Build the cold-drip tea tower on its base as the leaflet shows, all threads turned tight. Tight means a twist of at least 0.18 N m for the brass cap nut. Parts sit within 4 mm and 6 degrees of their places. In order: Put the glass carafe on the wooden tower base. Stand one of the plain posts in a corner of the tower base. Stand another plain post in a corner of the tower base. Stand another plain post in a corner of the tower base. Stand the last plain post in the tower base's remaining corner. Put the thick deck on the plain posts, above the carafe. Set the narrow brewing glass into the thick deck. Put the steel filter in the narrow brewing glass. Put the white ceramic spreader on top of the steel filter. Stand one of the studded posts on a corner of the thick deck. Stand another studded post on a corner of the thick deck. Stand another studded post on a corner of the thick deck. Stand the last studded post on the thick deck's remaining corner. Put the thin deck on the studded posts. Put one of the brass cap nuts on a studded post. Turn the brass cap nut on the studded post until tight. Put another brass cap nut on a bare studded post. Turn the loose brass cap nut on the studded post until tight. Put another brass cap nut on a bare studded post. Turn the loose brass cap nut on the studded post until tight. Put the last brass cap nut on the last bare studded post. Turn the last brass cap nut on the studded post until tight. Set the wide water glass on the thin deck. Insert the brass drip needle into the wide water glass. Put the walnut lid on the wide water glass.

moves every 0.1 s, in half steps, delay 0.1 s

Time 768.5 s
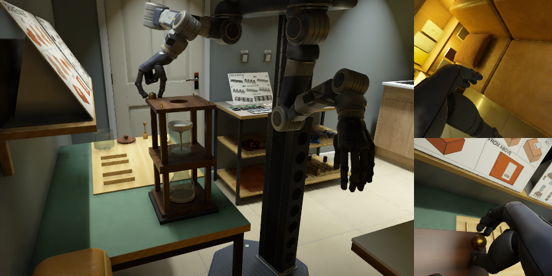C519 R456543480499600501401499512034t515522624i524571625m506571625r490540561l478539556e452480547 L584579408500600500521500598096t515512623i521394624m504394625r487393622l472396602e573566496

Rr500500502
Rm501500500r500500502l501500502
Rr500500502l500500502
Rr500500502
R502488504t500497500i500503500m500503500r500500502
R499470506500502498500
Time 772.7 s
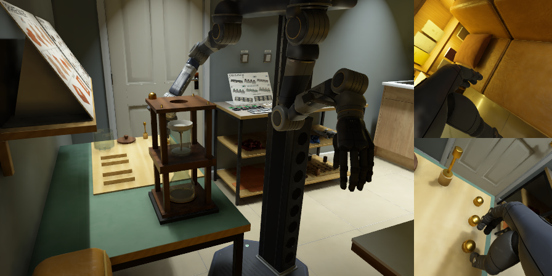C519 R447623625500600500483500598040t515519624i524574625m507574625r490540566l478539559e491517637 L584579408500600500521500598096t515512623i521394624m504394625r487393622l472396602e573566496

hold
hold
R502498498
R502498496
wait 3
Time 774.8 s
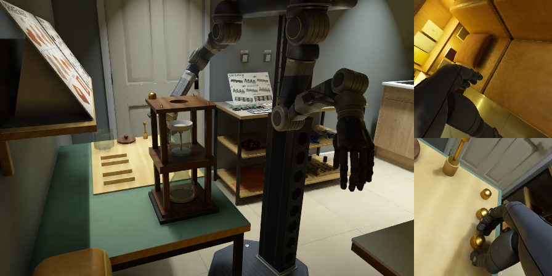C519 R448632625500600500483500598033t515523624i524571625m507570625r490540566l478539559e491524634 L584579408500600500521500598096t515512623i521394624m504394625r487393622l472396602e573566496

Ri500496500m500495500
Rt500503500i500496500m500495500
Rt500503500i500496500m500495500
Rt500503500i500496500m500495500
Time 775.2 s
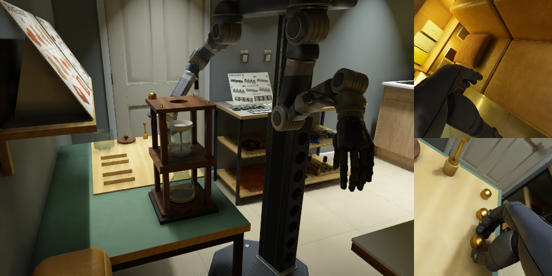C519 R448632625500600500483500598024t515526624i524566625m506564625r490540566l478539559e491524634 L584579408500600500521500598096t515512623i521394624m504394625r487393622l472396602e573566496

Rt500501500i500496500m500499499
Rt500499500i500496500m500500499
Rt500504499i499500500m500497499
Rt501510498i499498499m500494499r500500498l501501498
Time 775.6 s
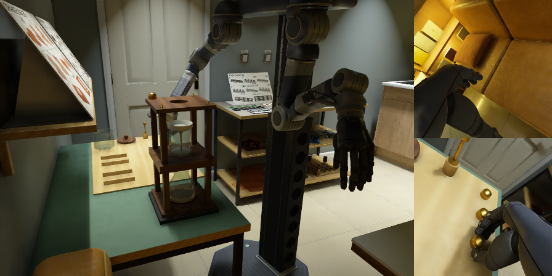C519 R448632625500600500483500598021t515526624i524563625m507562625r490540566l478539559e491524634 L584579408500600500521500598096t515512623i521394624m504394625r487393622l472396602e573566496

Rr500500497
Rt501510498i499497499r500500497l501500497
Ri499496499m499495498r500500497l500500498
Rt501510498r500500497l500500498
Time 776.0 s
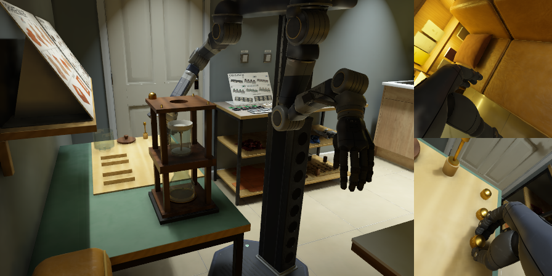C519 R448632625500600500483500598019t515528624i524563625m507561626r490540563l479540557e491524634 L584579408500600500521500598096t515512623i521394624m504394625r487393622l472396602e573566496

Rm499494498r500500497l500500498
Rr500500497l501501498
Rt500510497l501501498
R502488500r500501497l500501498e494490501
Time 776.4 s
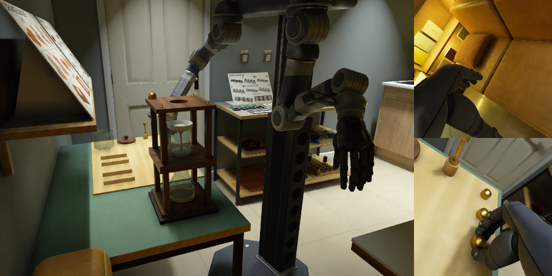C519 R448632625500600500483500598018t515528624i523563625m506561626r490540560l479540554e491524634 L584579408500600500521500598096t515512623i521394624m504394625r487393622l472396602e573566496

R502470500l500500498
R503452490500496500500
R504438474500490500500m500494497r499501499l500501499
R506432454500480500500t500512497i499495498m500493496e491458513
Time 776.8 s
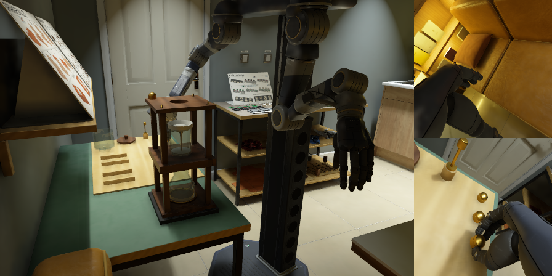C519 R448624623500600500480500598018t515529624i523563625m506561626r490541557l479540552e491518637 L584579408500600500521500598096t515512623i521394624m504394625r487393622l472396602e573566496

R510438431500470500500t500513496i499494498r499501499e480462504
R514442415500466500500m500493497r500502499e474472496
R514444413500464500500e473478492
R514444413500464500500e469478489
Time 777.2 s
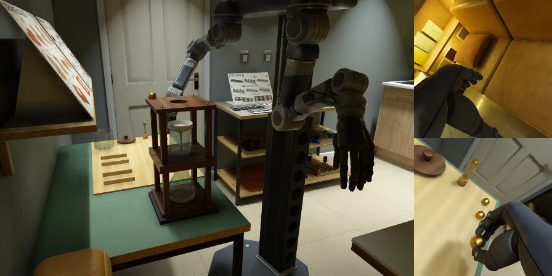C519 R449612610500600500462500593018t515529624i523563625m506561625r490542556l478542551e488512637 L584579408500600500521500598096t515512623i521394624m504394625r487393622l472396602e573566496

R514444413500464500500e469486485
R512444413500464500500e483504488
R512444413500464500500e483510486
R514444413500464500500e468502479
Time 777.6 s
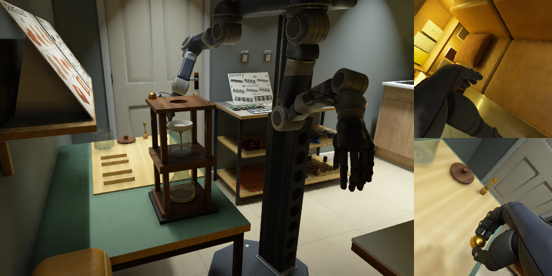C519 R451600590500600501438500578018t515529624i523563625m506561625r490543556l478542551e482510634 L584579408500600500521500598096t515512623i521394624m504394625r487393622l472396602e573566496

R514444415500464500500e455494468
R512444415500464500500e451492462
R512444413500464500500e450494455
R514444413498464500500e452494452
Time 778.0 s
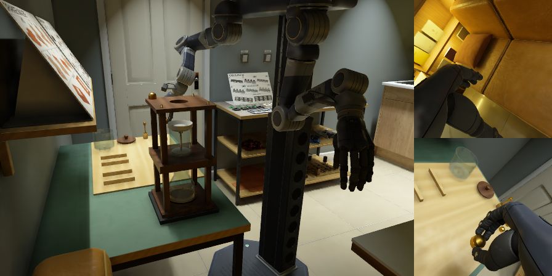C519 R454587571500600501419499558018t515529624i523563625m506561625r490543556l478542551e473509627 L584579408500600500521500598096t515512623i521394624m504394625r487393622l472396602e573566496

R514444415498464500500e447480443
R514442415500464500500e444474435
R514442413500464500500e452482433
R514444413500464500500e457484436
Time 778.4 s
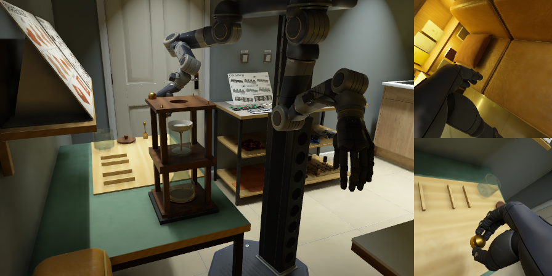C519 R456575552500600501406500534018t515529624i523563625m506561625r490543556l478542551e461506615 L584579408500600500521500598096t515512623i521394624m504394625r487393622l472396602e573566496

R512444415500464500500e464482435
R514444413498464500500e467478437
R514444415498466500500
R514442415500466500500
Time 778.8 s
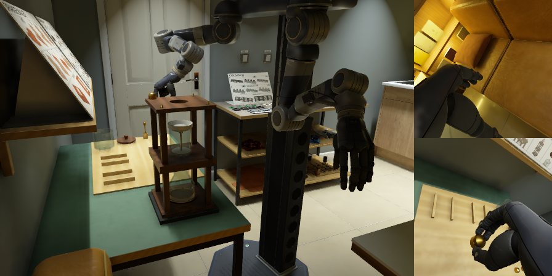C519 R459563532500600501400500507018t515529624i523563625m506561625r490543556l478542551e452502600 L584579408500600500521500598096t515512623i521394624m504394625r487393622l472396602e573566496

R512442415500464500500e481472440
R512444415498464500500e487468443
R514444415498464500500t499513497i500495499m500492497e489468447
R514446415498464500500e493472445
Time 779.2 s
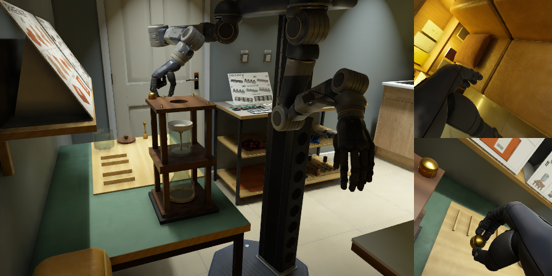C519 R461550513500600501402500480018t515529624i523563625m506561625r490543556l478542551e448496586 L584579408500600500521500598096t515512623i521394624m504394625r487393622l472396602e573566496

R512450415498464500500e496476449 Le500500498
R512456415500464500500e499482448
R514464415500464500500e498490452
R513470417498464500500e502502452
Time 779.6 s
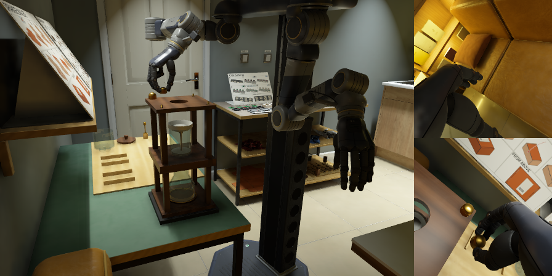C519 R463539494500600501412500453018t513529624i524562625m506561625r490543556l478542551e447490573 L584579408500600500521500598096t515512623i521394624m504394625r487393622l472396602e573566496

R511476417498464500500t502513497m500491496
R511482417498464500500
R511486417498464500500
R513492417498464500500e511502449
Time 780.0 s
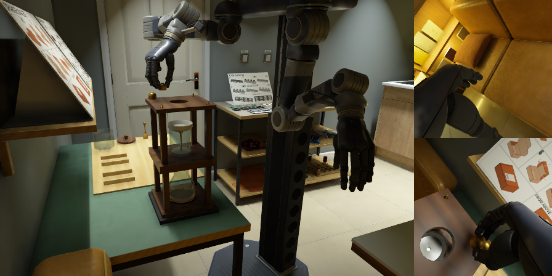C519 R466534474500600501428501431018t514529624i524562625m507561625r490543556l478542551e447490562 L584579408500600500521500598096t515512623i521394624m504394625r487393622l472396602e573566496

R514494415498464500500e513498449
R511500421498466500500
R511508427498470500500
R507520446498476500500
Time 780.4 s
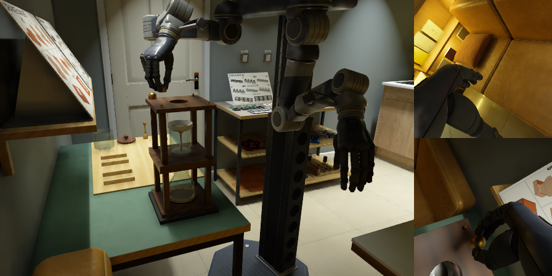C519 R468533455500600501449501414018t514529624i524562625m507561625r490543556l478542551e450491550 L584579408500600500521500598096t515512623i521394624m504394625r487393622l472396602e573567496

R504530472
R503526494498484502500
R500512502498466502500
R499502506500444500500e494518520
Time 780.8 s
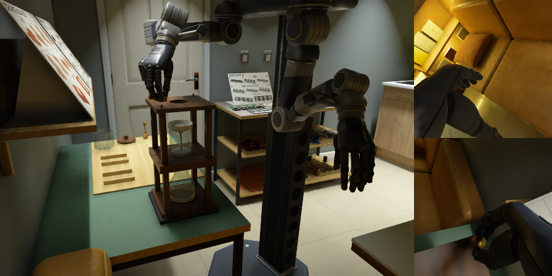C519 R469538447500600501467500406018t514529624i524562625m507561625r490543556l478542551e451496546 L584579407500600500521500598096t515512623i521394624m504394625r487393622l472396602e573567496

R500500504500426498500
R500500504498418498500
R500500502498414500500
R502498502500414502500
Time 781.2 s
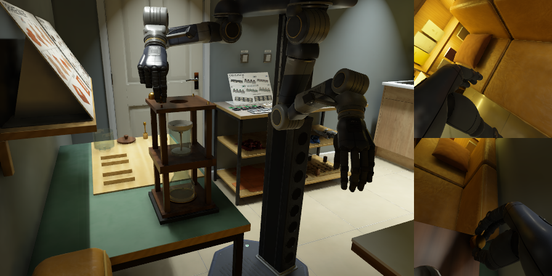C519 R469539447501600501514501401018t514529624i524562625m507561625r490543556l478542551e451501548 L584579408500600500521500598096t515512623i521394624m504394625r487393622l472396602e572565497

R502498502500408500500t502513496
R502498502500400500500e537484423
R502498502498408500500
R502496500498422500500
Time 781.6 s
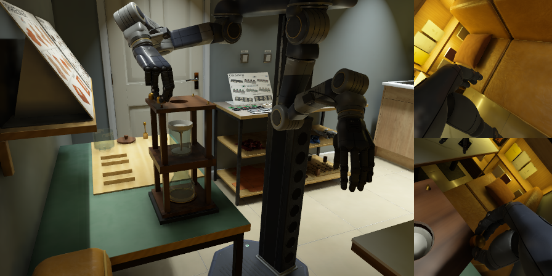C519 R469539447500600501575501433018t515529624i524562625m507561625r490543556l478542551e457502536 L584579408500600500521500598096t515512623i521394624m504394625r487393622l472396602e573566496

R502498502500440500500
R502498504500468502500
hold
hold
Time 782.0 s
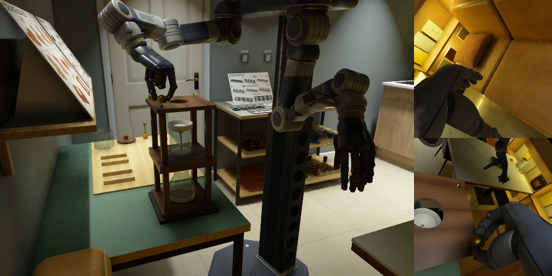C519 R469538447500600500596500472018t515529624i524563625m507561625r490543556l478542551e467496522 L584579407500600500521500598096t515512623i521394624m504394625r487393622l472396602e573566496

hold
hold
hold
R503500506
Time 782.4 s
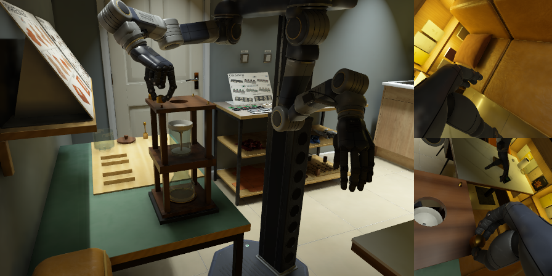C519 R469539447500600500596500472018t515529624i524563625m507561625r490543556l478542551e467496522 L584579408500600500521500598096t515512623i521394624m504394625r487393622l472396602e573566496

hold
hold
hold
hold
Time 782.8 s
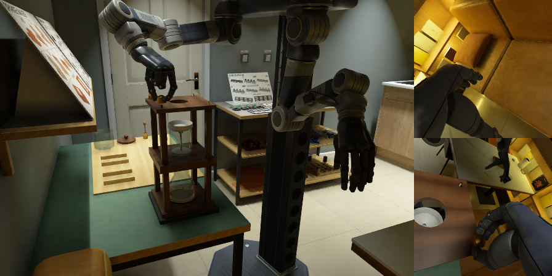C519 R469539447500600500596500472018t515529624i524563625m507561625r490543556l478542551e466497522 L584579408500600500521500598096t515512623i521394624m504394625r487393622l472396602e573566496

Re498484500
Re496474500
Re500476500 Le500500500
Re502478498
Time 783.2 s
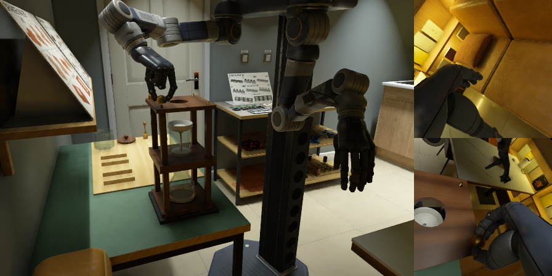C519 R469539447500600501596500472018t515529624i524563625m507561625r490543556l478542551e466494523 L584579408500600500521500598096t515512623i521394624m504394625r487393622l472396602e573566496

Re500476498
hold
Re502482500
Le500498500
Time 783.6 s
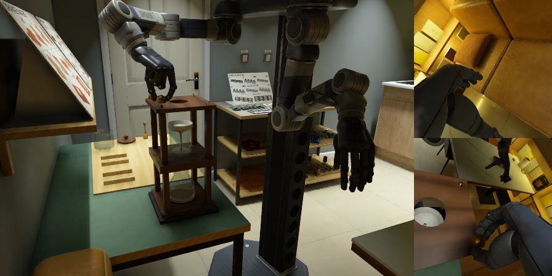C519 R469539447500600501596501472018t515529624i524563625m507561625r490543556l478542551e465490523 L584579408500600500521500598096t515512623i521394624m504394625r487393622l472396602e573566496

hold
hold
hold
R502504504
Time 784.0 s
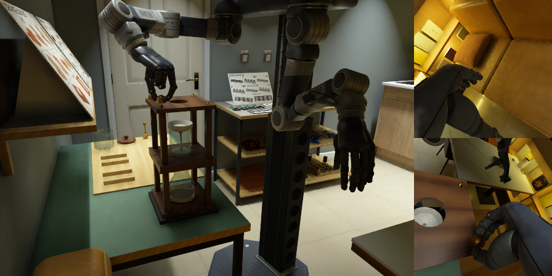C519 R469539447500600500596500472018t515529624i524563625m507561625r490543556l478542551e465488523 L584579408500600500521500598096t515512623i521394624m504394625r487393622l472396602e573566496

R502512504
R502514504
R502510504
R502506504
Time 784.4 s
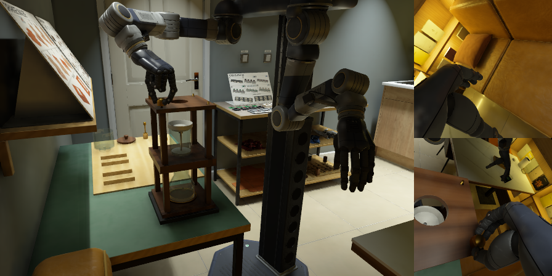C519 R469541447500600500596500472018t515529624i524563625m507561625r490543556l478542551e465489524 L584579408500600500521500598096t515512623i521394624m504394625r487393622l472396602e573566496

hold
hold
Re502512496 Le500500498
hold
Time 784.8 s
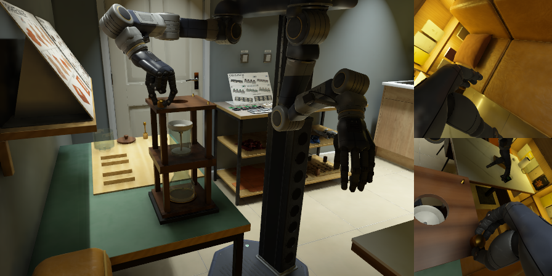C519 R469542447500600500596500472018t515529624i524562625m507561625r490543556l478542551e465490524 L584579408500600500521500598096t515512623i521394624m504394625r487393622l472396602e573566496

Re502520496 Le500500498
hold
Re504522496 Le500500498
R502500504500504500500
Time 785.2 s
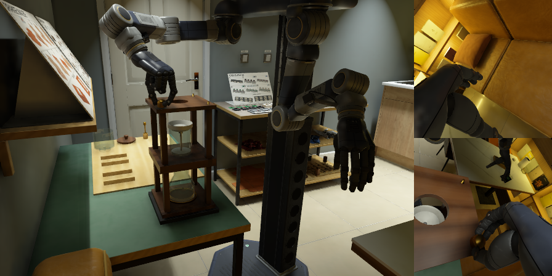C519 R469542447500600500596500472018t515528624i524562625m507561625r490543556l478542551e465493523 L584579408500600500521500598096t515512623i521394624m504394625r487393622l472396602e572566496

R502500504500514500500
R500500504500532500500
R501500506500550500500
R501498506498570500500
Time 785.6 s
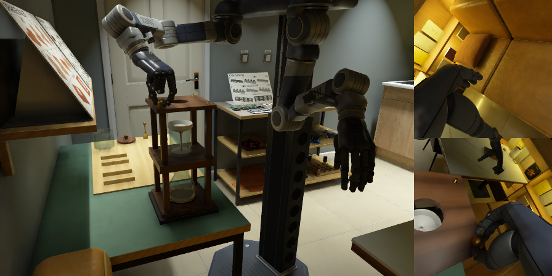C519 R469542447500600501590500455018t515528624i524562625m507561625r490543556l478542551e462497528 L584579408500600500521500598096t515512623i521394624m504394625r487393622l472396602e572566496

R499498506498588500500
R497498506500592500500e463490577
R500498504500588500500
R500498502498584500500e483454539
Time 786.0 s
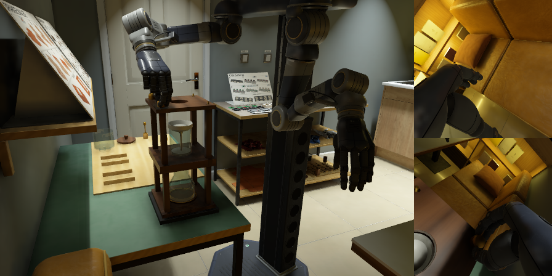C519 R468542448500600501545501411018t515528624i524562625m507561625r490543556l478542551e452498545 L584579408500600500521500598096t515512623i521394624m504394625r487393622l472396602e572566496

R500496500498580500500
R500496500500580500500
R502496502500580500500
R504496502500580500500
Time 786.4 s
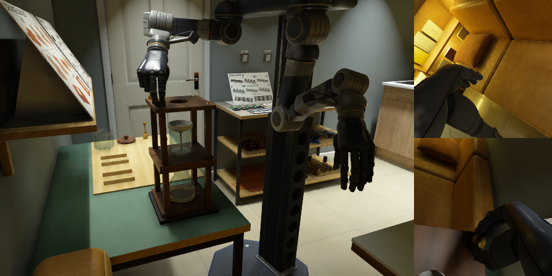C519 R468542448500600501486500401018t515528624i524562625m507561625r490543556l478542551e450487550 L584579408500600500521500598096t515512623i521394624m504394625r487393622l472396602e572566496

R504498502500582500500e522462458
R504498504500590500500
R504498504500596500500e541480427
R506500505500598500500
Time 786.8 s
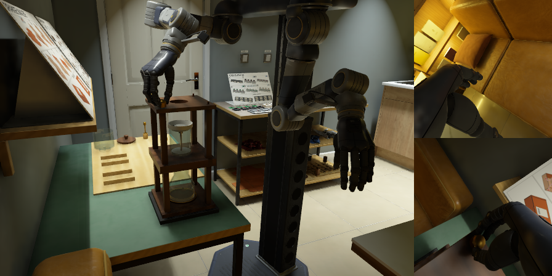C519 R469542448500600500429500430018t515528624i524562625m507561625r490543556l478542551e455479541 L584579408500600500521500598096t515512623i521394624m504394625r487393622l472396602e572566496

R506500505500600500500e555502419
R504500504502600500500
R504500504502600500500e567520422
R504500504502600498500
